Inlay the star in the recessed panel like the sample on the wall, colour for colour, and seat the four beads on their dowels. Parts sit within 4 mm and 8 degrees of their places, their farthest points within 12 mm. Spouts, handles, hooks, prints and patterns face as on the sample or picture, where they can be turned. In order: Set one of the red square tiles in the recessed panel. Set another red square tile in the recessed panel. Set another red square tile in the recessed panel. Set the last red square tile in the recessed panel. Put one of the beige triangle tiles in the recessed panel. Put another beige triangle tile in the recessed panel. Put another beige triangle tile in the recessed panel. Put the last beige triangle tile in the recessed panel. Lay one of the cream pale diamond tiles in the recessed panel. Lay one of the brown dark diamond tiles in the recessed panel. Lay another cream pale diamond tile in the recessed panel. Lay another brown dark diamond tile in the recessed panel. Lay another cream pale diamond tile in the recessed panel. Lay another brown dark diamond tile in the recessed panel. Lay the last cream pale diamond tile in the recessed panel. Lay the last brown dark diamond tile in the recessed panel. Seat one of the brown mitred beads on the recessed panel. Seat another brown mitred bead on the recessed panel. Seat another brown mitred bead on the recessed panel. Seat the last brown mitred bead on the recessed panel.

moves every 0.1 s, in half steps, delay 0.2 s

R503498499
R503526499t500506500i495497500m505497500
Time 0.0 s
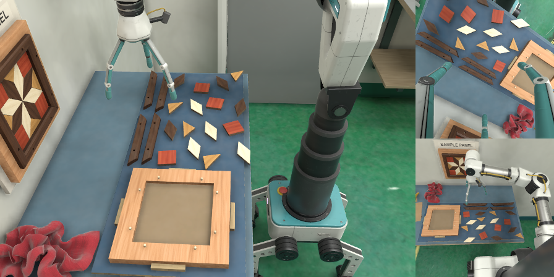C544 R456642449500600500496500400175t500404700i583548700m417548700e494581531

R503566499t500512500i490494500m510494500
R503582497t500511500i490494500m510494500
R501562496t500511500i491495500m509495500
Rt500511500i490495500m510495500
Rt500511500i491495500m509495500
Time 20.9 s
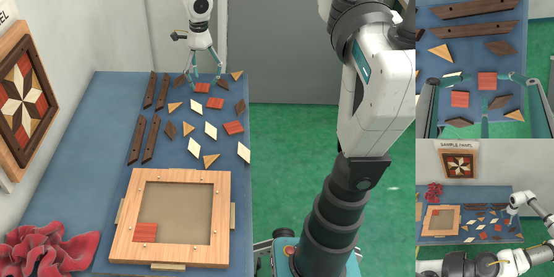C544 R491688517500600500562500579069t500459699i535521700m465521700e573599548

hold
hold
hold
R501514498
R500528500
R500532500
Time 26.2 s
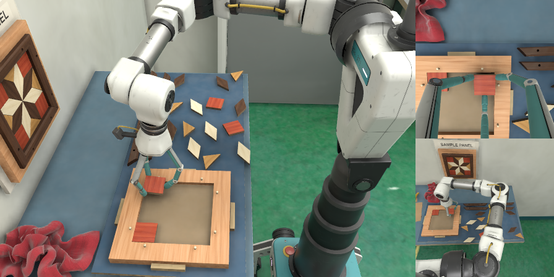C544 R462686400487599501555506584057t500464699i531518699m471517699e493597484

R503502499
R503508499500498500500
R503514499
R501516498t500506499i493494499m505497499
R501512498t500502500i497498500m502499500
Rt500499500i501500500m499500500
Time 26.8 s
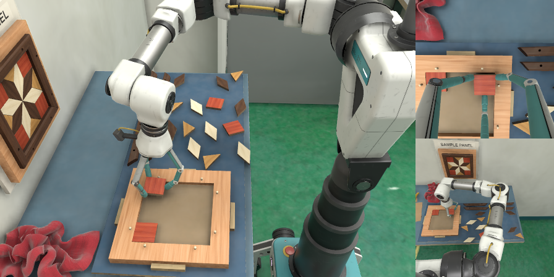C544 R462688401487599501554506584057t500464699i531518699m471517699e493598484

Rt500499500i501500500m499501500
Rt500498500i501501500m498501500
Rt500498500i502501500m498501500
Rt500498500
Rt500499500m497501500
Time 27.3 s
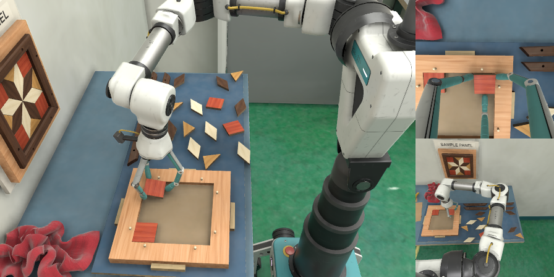C544 R462689401487599500554507584062t500462699i533519700m469518699e493599484

Rm498501500
R494498498m498501500
R487498499
R487498499
hold
hold
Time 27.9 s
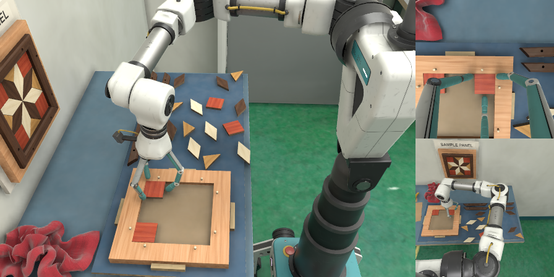C544 R460689401487599501554507584065t500461699i534519700m466519699e493599484

hold
R503496497
R505492498
R505474498
R506460500t500498500i502501500m499501500
R513460509500506500500
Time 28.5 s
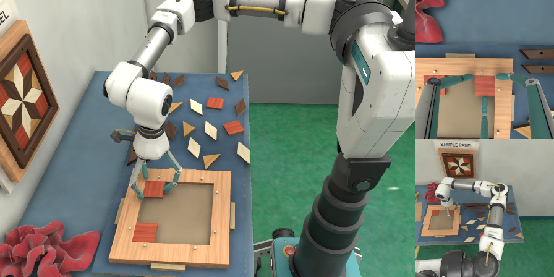C544 R460688401487599500554507584066t500461699i534519700m466520699e493598484

R527472525501512498500i501501500
R550486549501518496500
R568492573500522496500e534490579
R586496589500526496500e543490589
R591496597498528493500
